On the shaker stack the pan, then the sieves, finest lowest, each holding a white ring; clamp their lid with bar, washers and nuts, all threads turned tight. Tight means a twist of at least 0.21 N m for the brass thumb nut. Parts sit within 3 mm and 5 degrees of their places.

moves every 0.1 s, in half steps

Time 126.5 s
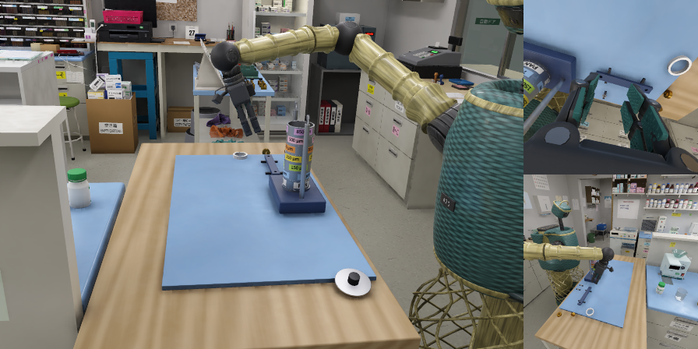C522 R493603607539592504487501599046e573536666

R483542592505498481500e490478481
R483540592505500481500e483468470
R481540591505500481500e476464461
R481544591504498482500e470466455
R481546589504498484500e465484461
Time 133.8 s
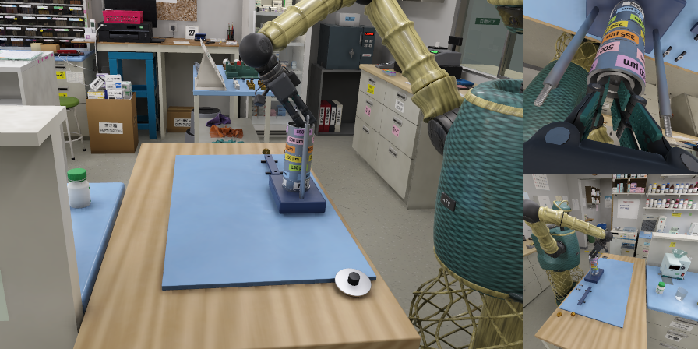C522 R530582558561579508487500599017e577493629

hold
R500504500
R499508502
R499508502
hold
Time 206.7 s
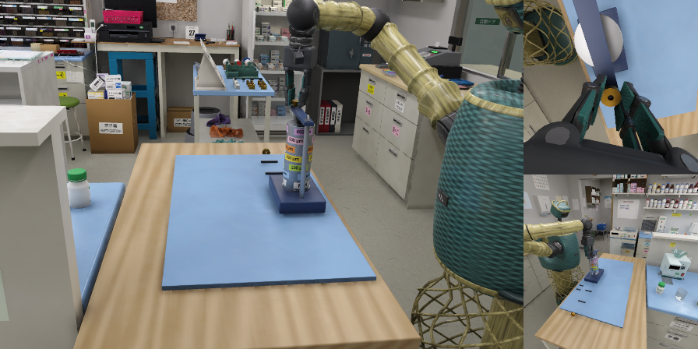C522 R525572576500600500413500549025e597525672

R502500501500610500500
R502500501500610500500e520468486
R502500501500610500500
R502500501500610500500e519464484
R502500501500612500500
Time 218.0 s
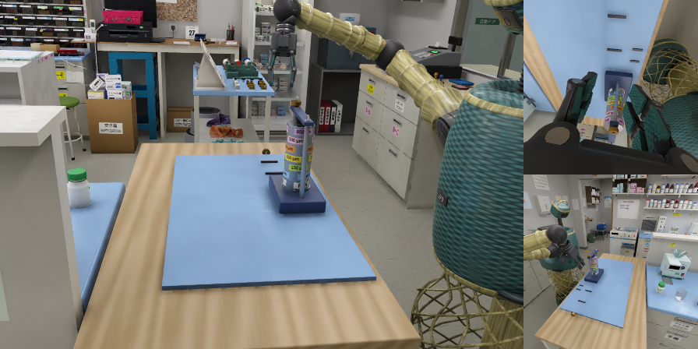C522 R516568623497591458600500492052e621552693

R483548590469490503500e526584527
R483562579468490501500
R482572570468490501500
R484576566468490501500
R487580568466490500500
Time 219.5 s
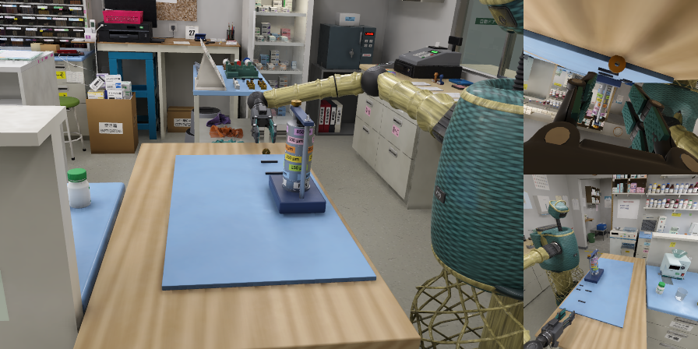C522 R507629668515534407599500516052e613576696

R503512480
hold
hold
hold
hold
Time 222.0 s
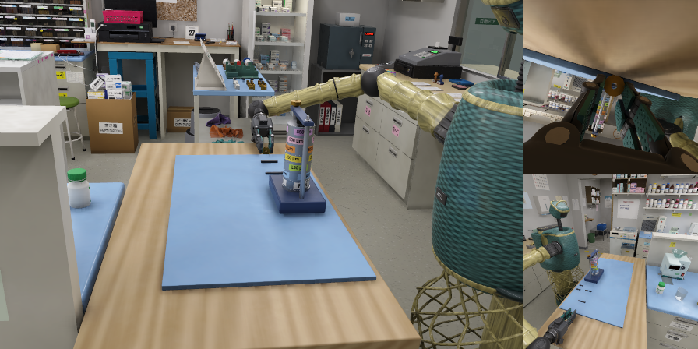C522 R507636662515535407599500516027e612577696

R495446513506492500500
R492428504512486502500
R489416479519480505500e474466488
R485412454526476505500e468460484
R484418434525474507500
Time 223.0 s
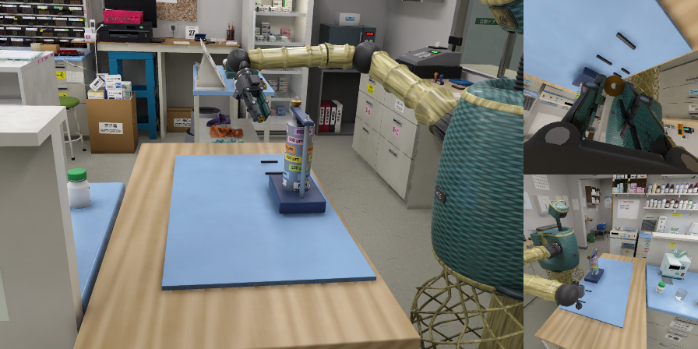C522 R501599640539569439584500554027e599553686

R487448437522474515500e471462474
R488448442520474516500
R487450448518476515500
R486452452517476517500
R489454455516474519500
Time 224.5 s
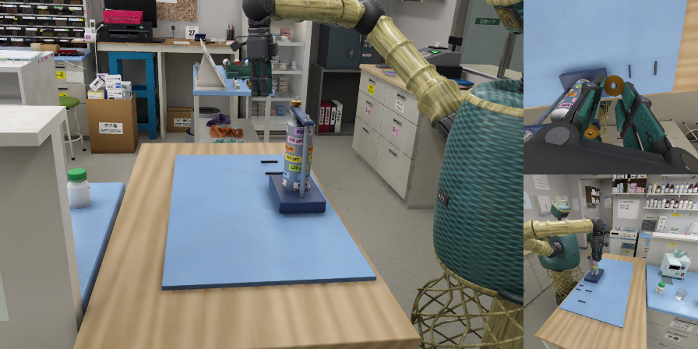C522 R501568585507600499527499596027e589518663

R535498419505476526500e512480492
R537498418503476525500e509480488
R537498413503474525500e509478488
R539498412501474526500e505480487
R541498408501474526500e504478484
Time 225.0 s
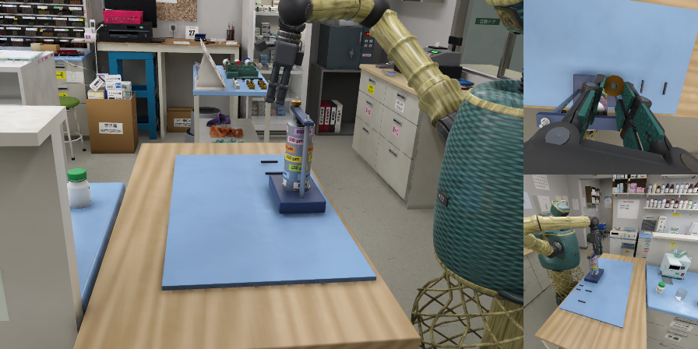C522 R511568562482598501504499600027e591512660

R541498407499474525500e501476479
R542500405497476525500e498476476
R536500415497482518500e495476474
R530500430498488512500
R521500450
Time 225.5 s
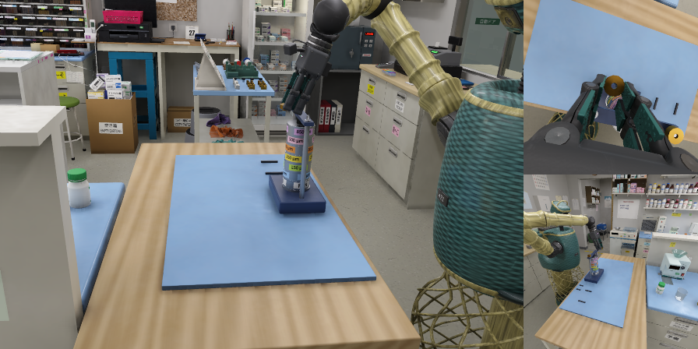C522 R521568540466594496487499599027e591505652

R515498467
R506498483498500499500
hold
hold
hold
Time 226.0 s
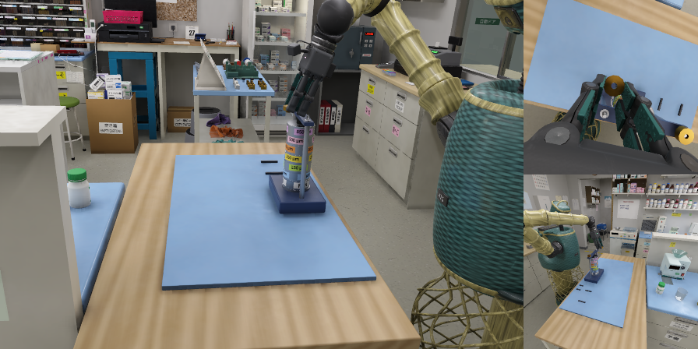C522 R522568537466594496487500599027e590503650

hold
hold
R499498502
hold
R500498500
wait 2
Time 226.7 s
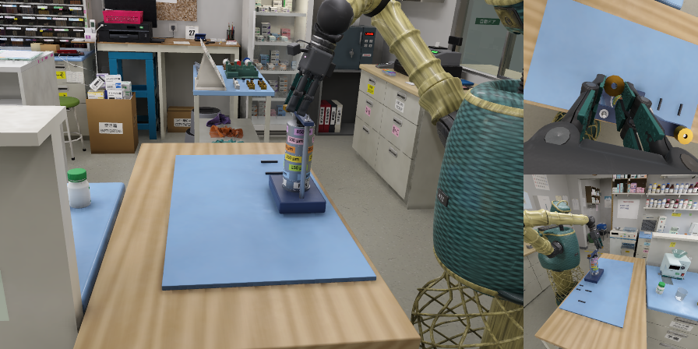C522 R522568537466594496487500599027e590503650

R518498503
R537498505e516504515
R553500507e523504519
R555502506e525502518
R542506503
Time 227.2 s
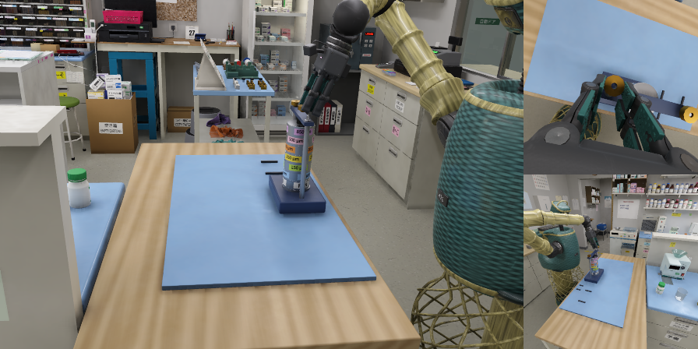C522 R533568539465594495487500599027e595503653

R523512500
R508514501
R502510501
R502510501
R501510498
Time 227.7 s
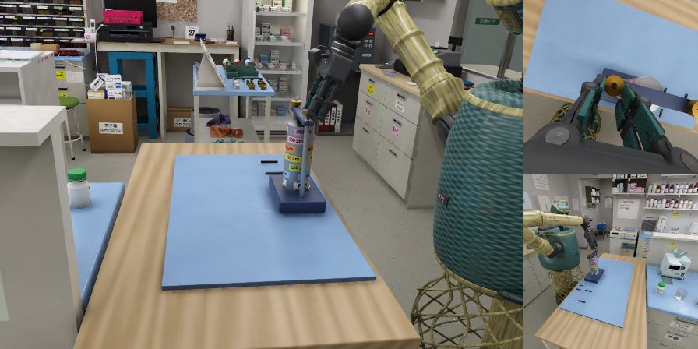C522 R535571539466594496487500599027e596504654

R499512497
R500510500
hold
R498506499
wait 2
R499502497500500500513
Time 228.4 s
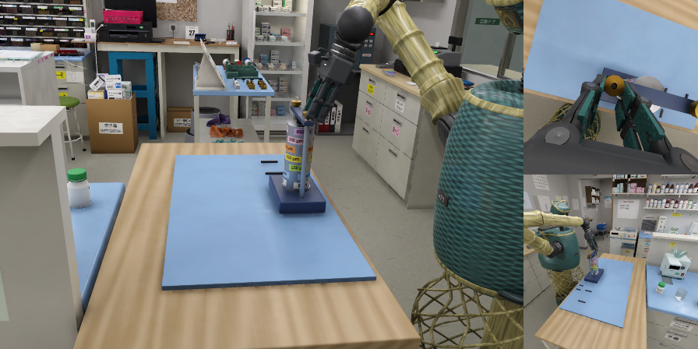C522 R535572539466594496487500599027e595504654

R499500497501500498500
R496498499501500492500
R493494497501500485500
R488494498501500479500e472506489
R486496497504500474500e463508484
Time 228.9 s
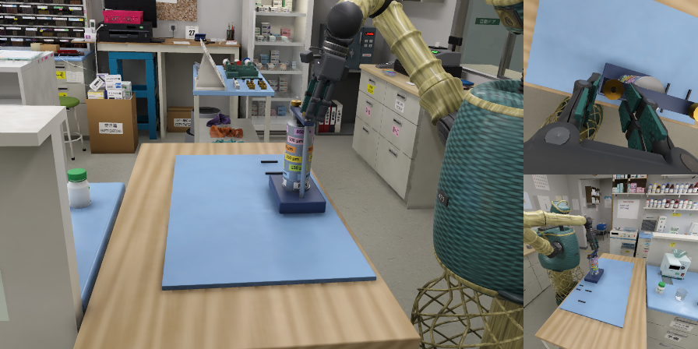C522 R533571539475597497487500599040e592504652

R486496497505500470500
R488494498505500470500
R491494496503500475500
R491496496502500484500
R494498500502500490500
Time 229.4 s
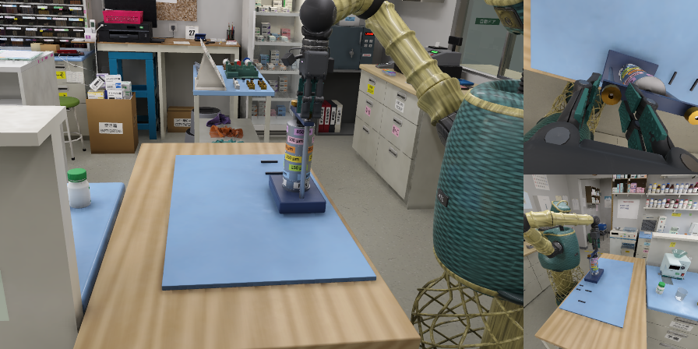C522 R530570538499600500487500599040e584505647

R498500499
hold
hold
R500500500499454502496e483524511
R500500500500406500500
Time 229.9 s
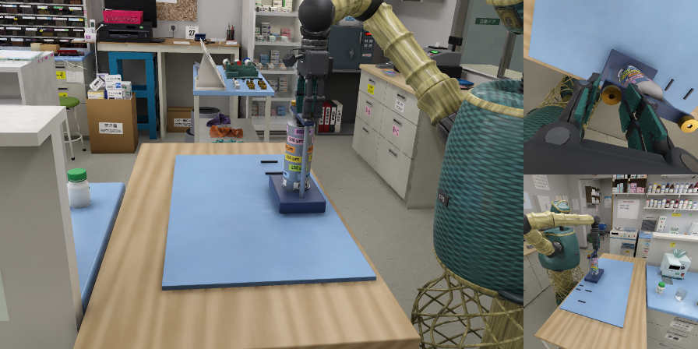C522 R530570538500600500464500593037e582506647

R499502502500390500500e463550518
R500500500500390500500
R501500498502388501500e465546513
R501500498502388501500
R498500499500388500500e469544510
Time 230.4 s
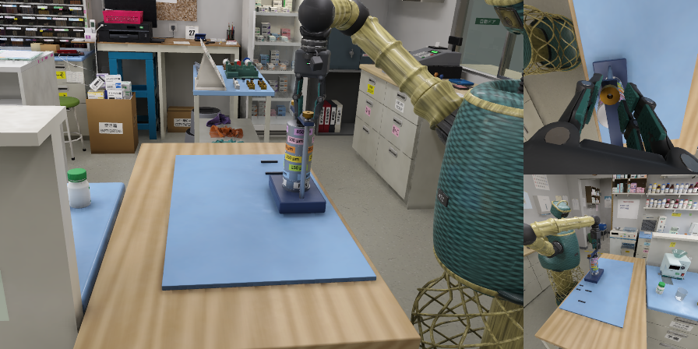C522 R530570538500600500401500516036e573518651

R498500499500388500500
R500500500500388500500e470544506
R501500498502390501500
R501500498502390501500e471542502
R501500498500392500500
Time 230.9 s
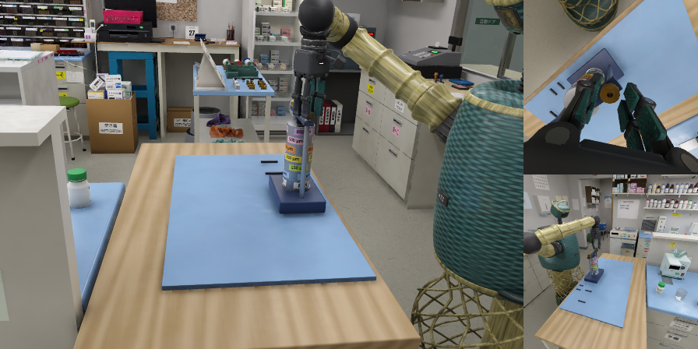C522 R530570538499600500435500424036e565530652

R500500500501392498500e474540501
R500500500502394501500
R499500497500394500500e475536497
R501500498500394500500
R500502500502394501500e476538495
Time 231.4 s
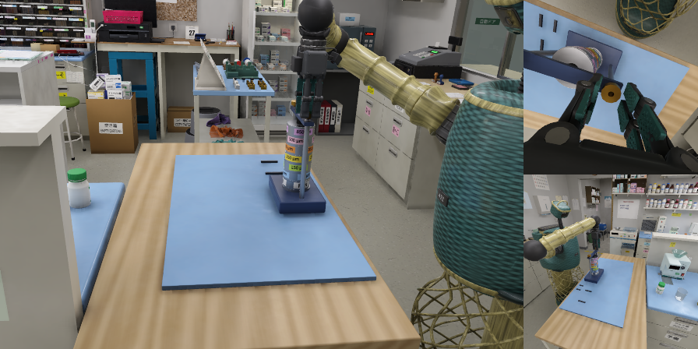C522 R530570538500600500529500404036e559539652

R500500500502394501486
R499500497501448498500
R501500498500534500500e504490500
R498500499500590500500
R496500499500608500500e522464504
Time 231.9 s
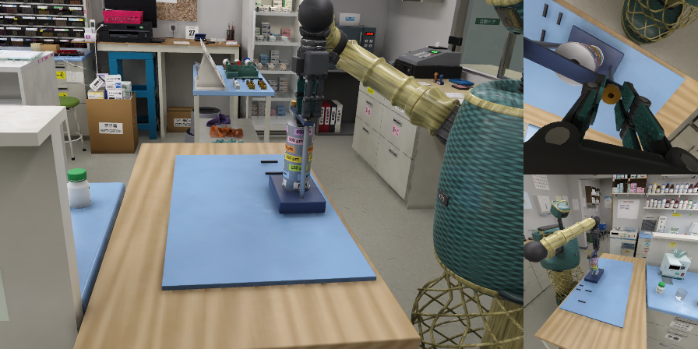C522 R530570538500600500523500403025e558541652

R496500499500610500495
R496500499499610502500e523464502
R496500499499610502500
R497500497500610500500e524462498
R497500497500610500500
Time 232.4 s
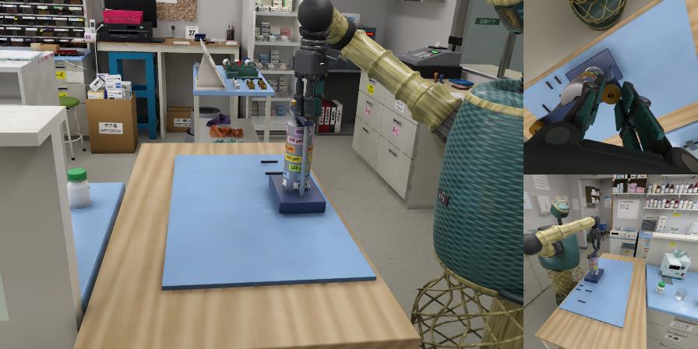C522 R530570539500600500438500422025e564531652

R497500497499612502500e527460497
R497498497499616502500
R497498497500616500500e528458493
R497498497500616500500
R497498497499616502500e529458492
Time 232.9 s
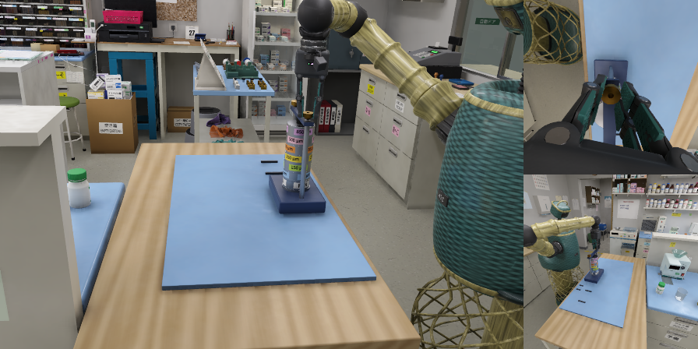C522 R530570539501600500403501523025e572520651

R497498497499616502500
R497498497499616502500e533454487
R497498497499616502500
R497498497500614500500e534452483
R497498497500614500500
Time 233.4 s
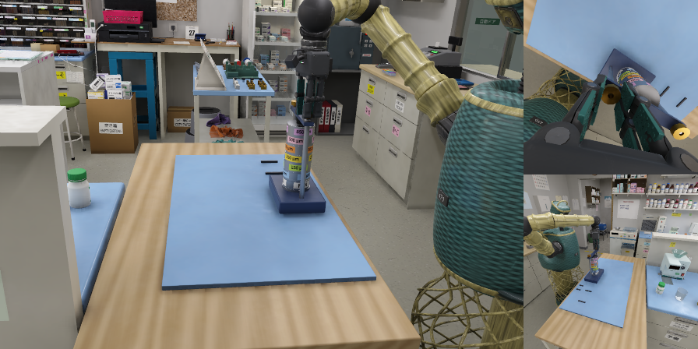C522 R530570539501600501471500596025e580508647

R497500497499616502500e538450478
R497500497499616502500
R497498497499616502500e543448471
R497498497499614502500
R497500497499616502500e546444462
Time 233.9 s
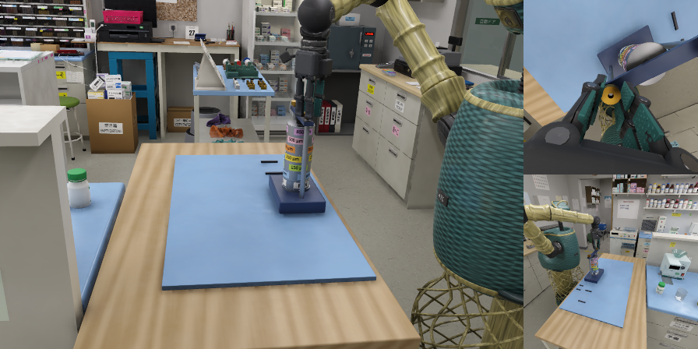C522 R530570539500600500568499573025e591495640

R497500497499616502500
R497500497499616502500e553442449
R497500497499614502500
R497500497499616502500e556442436
R497500497499602502500
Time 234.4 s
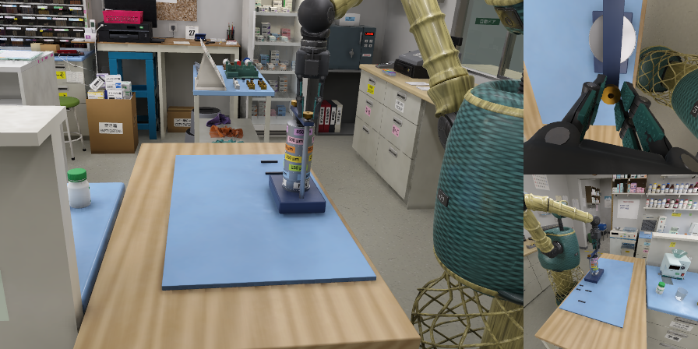C522 R530570539500600500598500478025e605480627

R497500497499560502500
hold
hold
R497500497499456502511e473524533
R497500497500410500500e449550562
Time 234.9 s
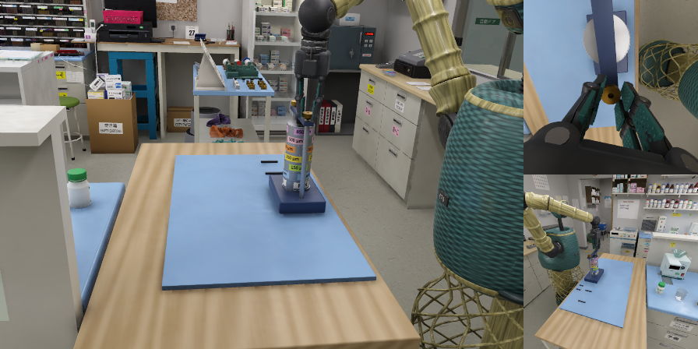C522 R530570538500600501599500485030e607477624

R497500497498392499500
R498500499498390499500e447560561
R503498499500388500500e447562557
R499500502500388500500
R499500502500388500500e454556543
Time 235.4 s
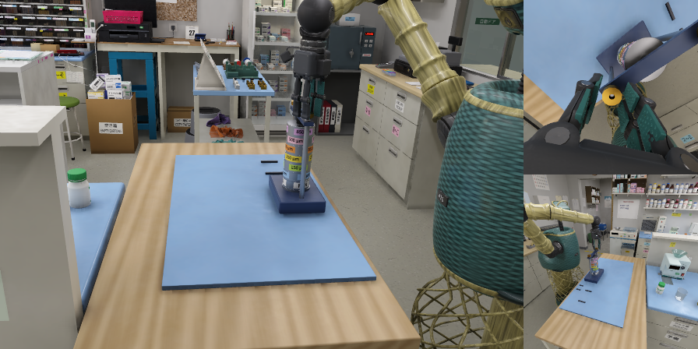C522 R530570539500600500563500577036e593493639

R501498498500388500500
R501500498500388500500e455554530
R501502498500388500500
R498502499500388500500e459554523
R500500500502388501500
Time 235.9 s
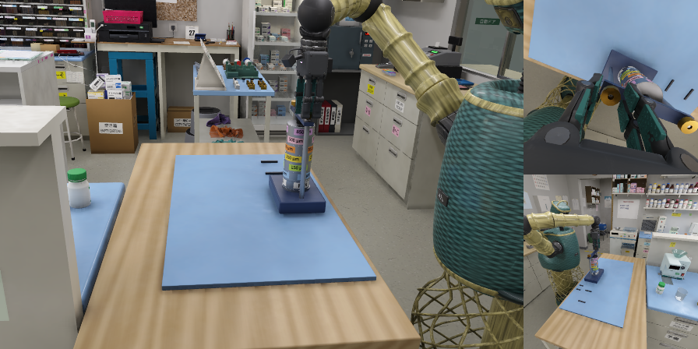C522 R530570538499600500465500594036e581507647

R500500500502390501500e462550516
R501500498501388498500
R501502498501388498500e466546511
R501500498500388500500
R500500500502388501500e469544508
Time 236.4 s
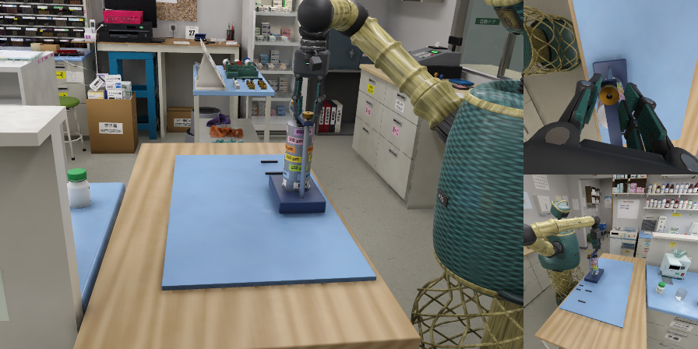C522 R530570538500600500401500517036e573519651

R500500500502388501500
R500502500500388500500e470544506
R501500498500388500500
R501500498500390500500e471540502
R501500498502392501500
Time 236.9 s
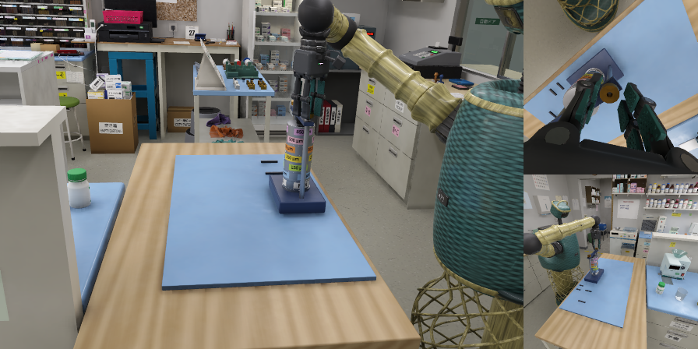C522 R530570538500600500435500424036e565530652

R500502500502394501500e475538499
R500500500501394498500
R500500500501394498500e475538497
R501500498500394500500
R501502498500392500500e476538495
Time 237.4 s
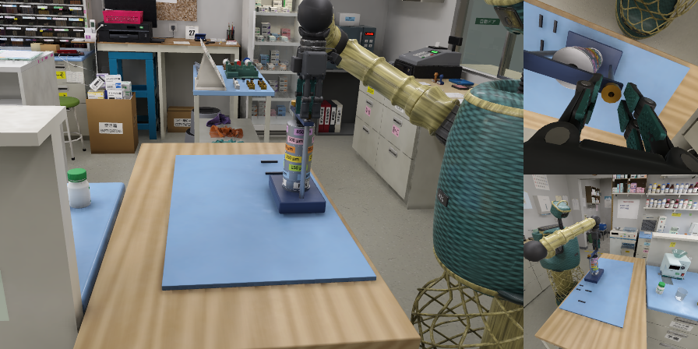C522 R530570538500600500529500404036e559540652

R501500498500394500486
R500500500502448501500
R501500498500534500500e504490500
R500500500500590500500
R498500499500608500500e522466504
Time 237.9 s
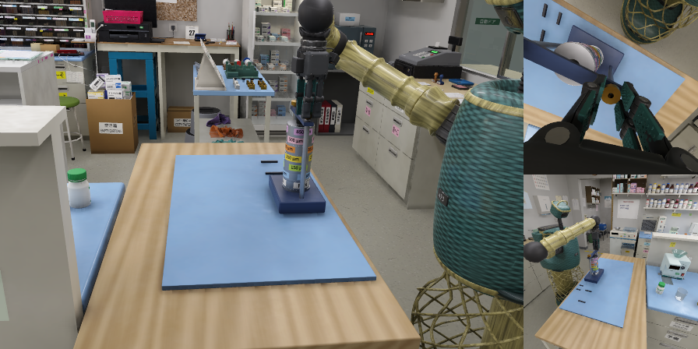C522 R530570538500600500522500402025e558541652

R498500499500610500495
R498500499500608500500e523464502
R498500499500608500500
R498500499499608502500e523464500
R498500499499610502500
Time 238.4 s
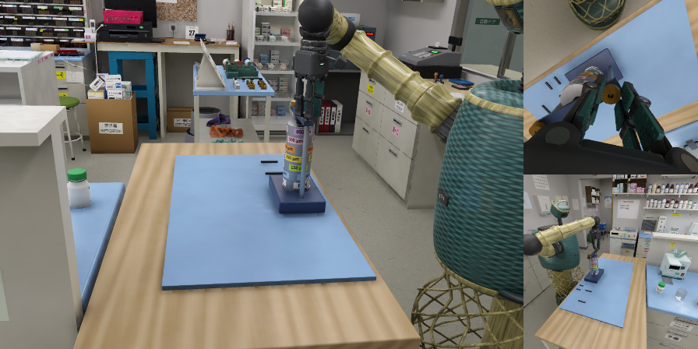C522 R530570539500600500430500428025e564532652

R498500499500610500500e525462497
R499500497500614500500
R499500497500614500500e528460493
R499498497500614500500
R499498497500614500500e529458492
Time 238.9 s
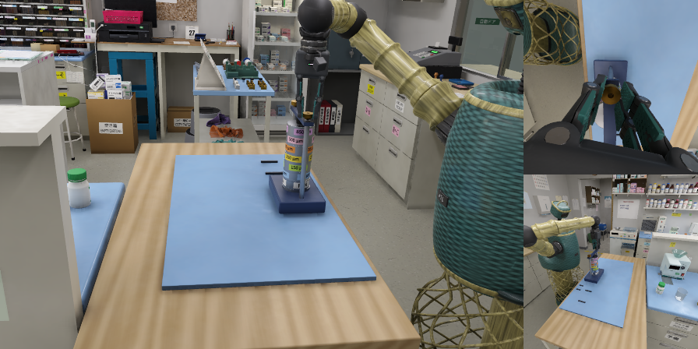C522 R530571539500600500403500525025e572521651

R499498497500614500500
R498498499500612500500e530456488
R498498499500612500500
R498498499500612500500e533454485
R499498497500612500500
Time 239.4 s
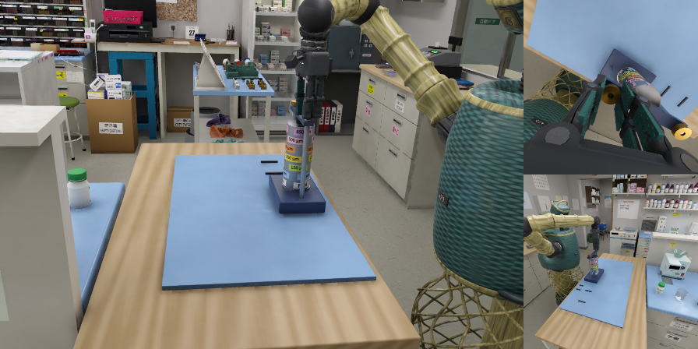C522 R530571539500600500472500596025e580509648

R499498497500612500500e538450478
R499498497499612502500e539450476
R498498499500612500500e540448472
R498498499500612500500e542446467
R499498497502612501500e546446462
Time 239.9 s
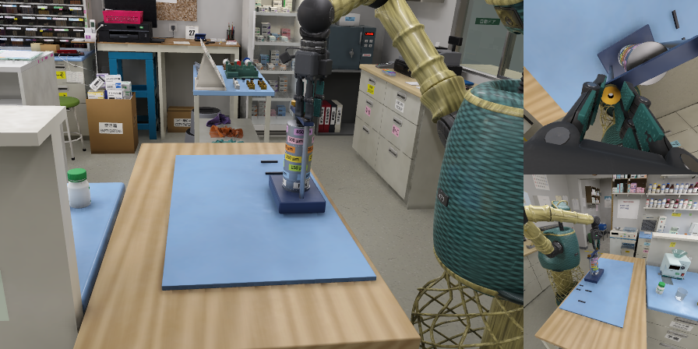C522 R530571539501600500569500572025e590496641

R499498497502614501500
R499498497500612500500e552440451
R499498497500612500500e551442449
R499498497500612500500e552442441
R499498497502598501500e550448440
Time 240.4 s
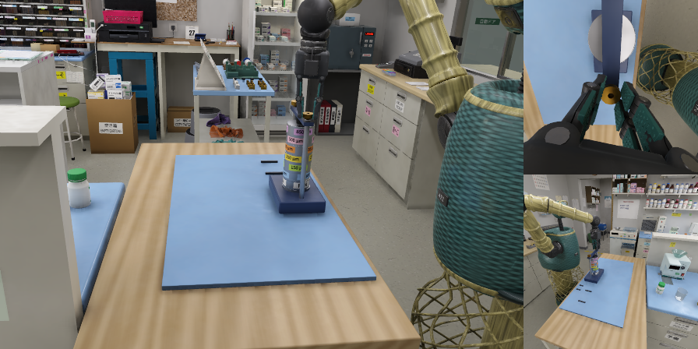C522 R530571539500600500597499477025e604481628

R499498497502556501500
hold
R498498499499502502500
hold
hold
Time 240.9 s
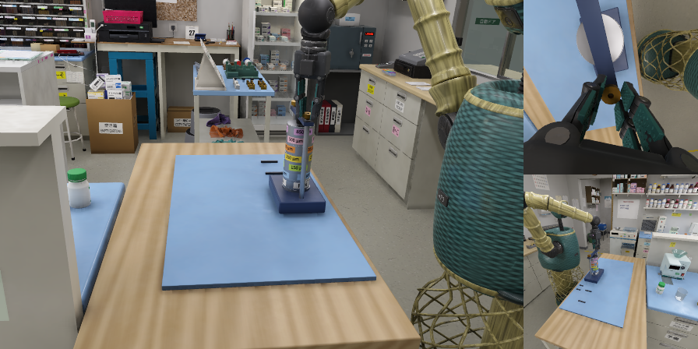C522 R530571539500600500592500462025e608477623

R499498497500452500511e474524531
R499498497502406501500e450548558
R499500502502388501500
R499502502500388500500e448560558
R501500498500388500500e445562554
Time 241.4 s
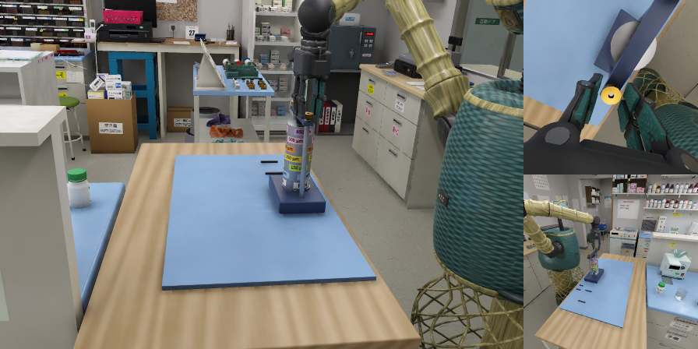C522 R530570539500600500589500545036e597488635

R501500498500388500500
R500500500500388500500e454556538
R501500498500388500500
R500500500501388498500e455556528
R500500500503388499500
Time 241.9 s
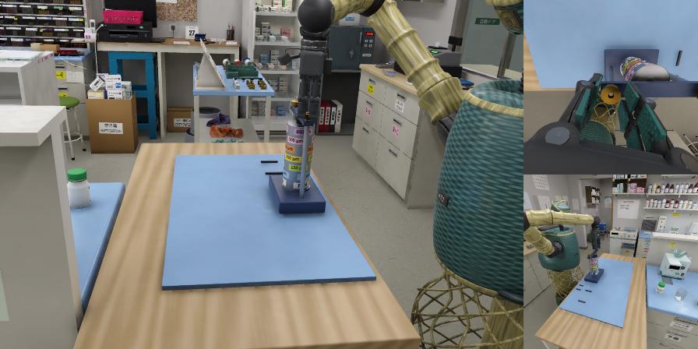C522 R530570539500600500506500600036e585502645

R498502499500390500500e460552521
R501500498500388500500
R500502500500388500500e464548516
R501500498502388501500e463548514
R501500498502388501500
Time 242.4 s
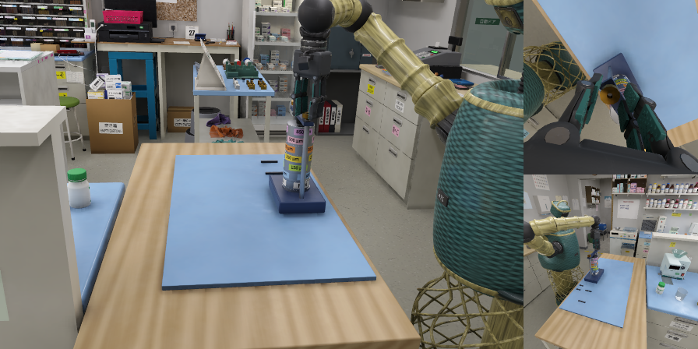C522 R530570538499600500416499555036e575516650

R501500498500388500500e469544510
R501500498500390500500
R500502500500390500500e471542504
R500500500502390501500
R500500500503392499500e471540502
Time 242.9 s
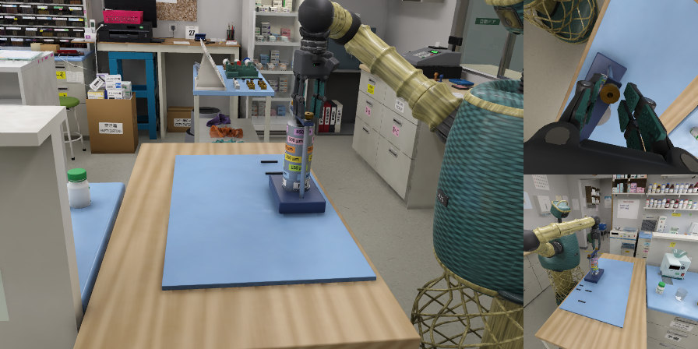C522 R530570539499600500410500457036e568526652

R501500498501392498500
R499502497500394500500e474540501
R500500500500394500500
R500500500500394500500e475540499
R501500498502392501500
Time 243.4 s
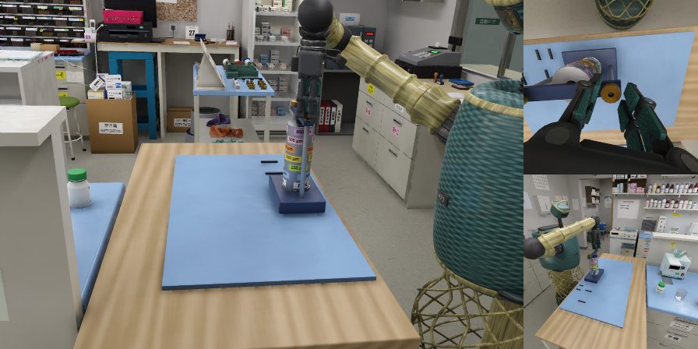C522 R530570538500600500488500401036e561537652

R499502497502394501500e476534495
R501500498500394500500
R500500500500394500500e476540495
R500500500500442500486
R501500498500526500500
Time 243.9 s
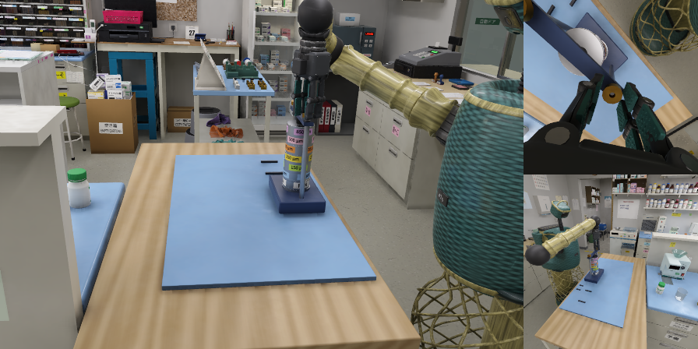C522 R530571538500600500557500418027e555546652

R503498499500584500500e518468503
R498498499500606500500
R496498499500608500500e523462502
R498498499500608500496
R498498499500608500500e523464500
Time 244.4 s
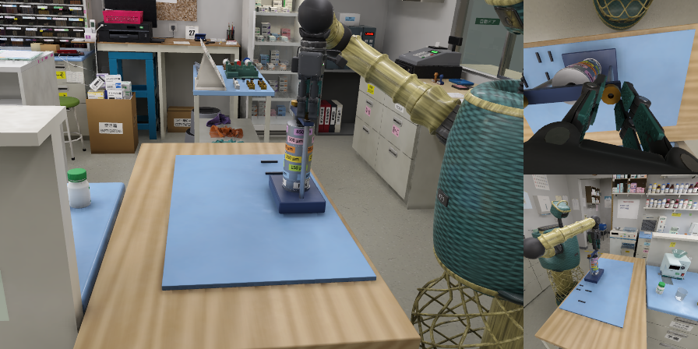C522 R530571539500600500465500406025e561536652

R498498499500608500500
R498498499500610500500e522464498
R498498499499608502500
R498498499499608502500e526460495
R498498499500610500500
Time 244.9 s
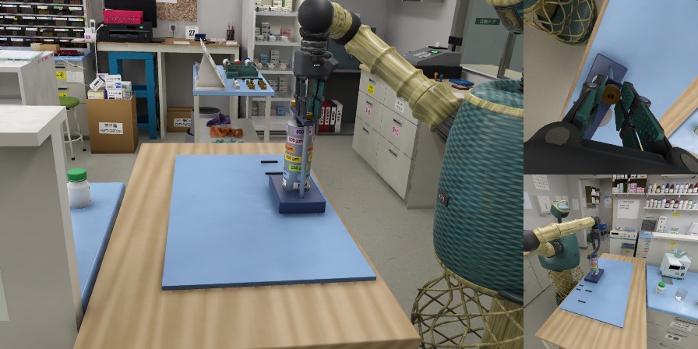C522 R530571539500600500402500479025e568527652

R498498499500612500500e528458493
R498498499500612500500
R498498499500612500500e528458489
R498498499502612501500
R496498499500612500500e531454486
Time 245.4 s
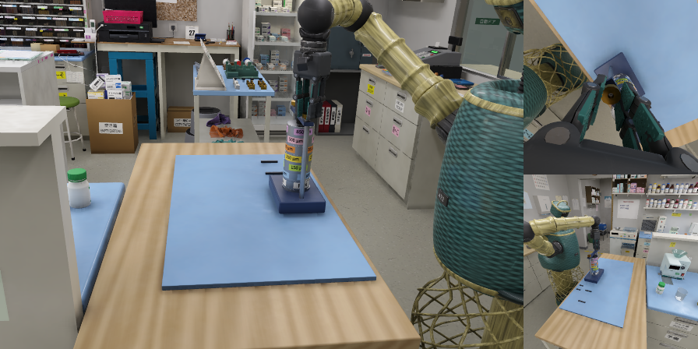C522 R530571539501600500433500574025e575515650

R498498499500612500500e533456485
R498498499499612502500e534456483
R498498499500612500500
R498498499500612500500e539448476
R498498499502614501500e540448472
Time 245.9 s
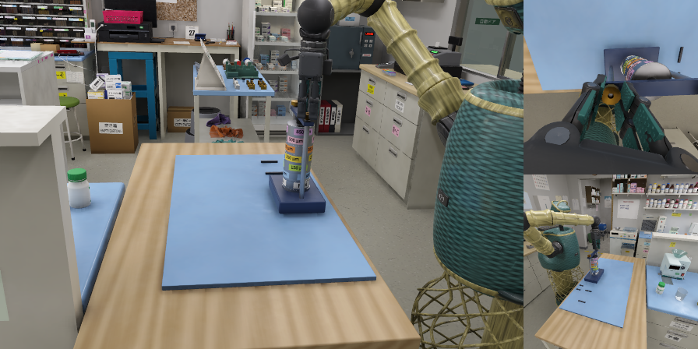C522 R530571539500600500530500595025e585503645

R498498499502612501500
R498498499500612500500e546444464
R498498499500612500500e547444460
R499498497502612501500e549442454
R499498497502612501500
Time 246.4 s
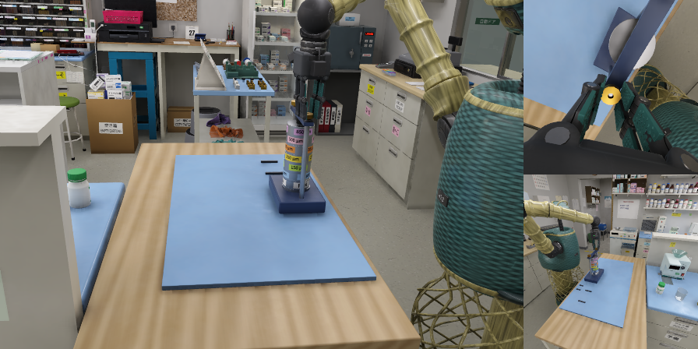C522 R530571539500600500598500522025e597488636

R499498497502612501500e554440441
R499498497502604501500
R498498499499566502500e534464460
R498498499499524502500
hold
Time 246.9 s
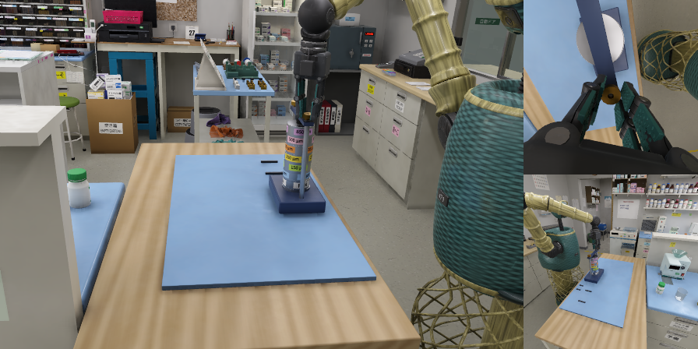C522 R530571539500600500592500462025e607478624

hold
R499498497502454501511e476524529
R499498497502406501500
R498498499500388500500e446560563
R499500502500388500500
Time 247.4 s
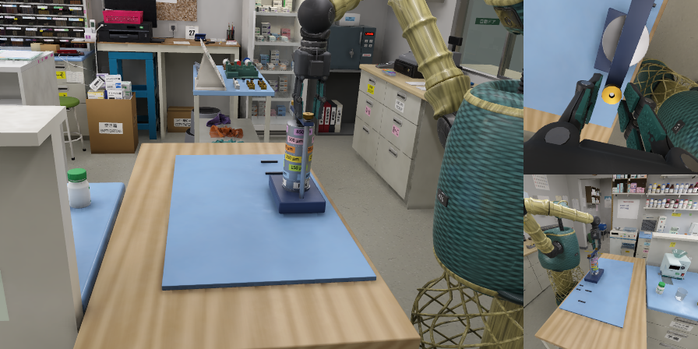C522 R530571539500600500597500525036e599485633

R500500500500388500500e449560551
R501500498500388500500e449560545
R500502500501388498500e451558539
R500502500501388498500e454554532
R501500498500388500500e458552527
